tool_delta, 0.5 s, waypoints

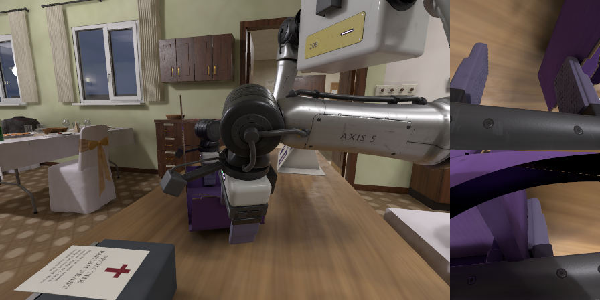R -54 236 697, -1 100 0, -19 0 98, 9. L 19 172 329, -7 93 37, -18 -37 91, 70. Base. Camera 262, 0 18 98, 100 0 0

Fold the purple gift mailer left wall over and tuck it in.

R496502515500500500498 L500584507488499500508 B500500500
